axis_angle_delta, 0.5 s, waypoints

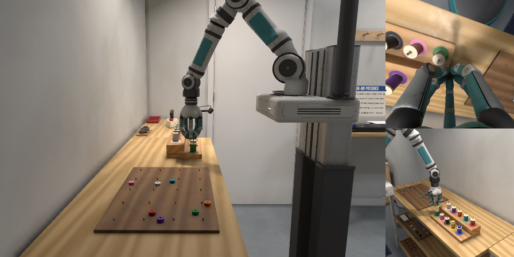R 450 -176 113, 0 1 -100, 61 79 0, 16, tips 0 -16 146, 15 -5 147, 9 13 147, -10 13 147, -14 -4 147. Base. Camera 455 1190 396, -1 -98 -18, -100 1 1

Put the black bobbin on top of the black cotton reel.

position: -1.2 -13.9 1.4; rotation: -0.98 0.20 -0.02 0.5; gripper: 0.1; thumb: 0.0 0.6 -0.2; index: -1.0 0.4 -0.6; middle: -0.5 -0.9 -0.5; ring: 0.5 -0.8 -0.5; little: 1.1 0.3 -0.6
base: 0.0 0.0 0.0
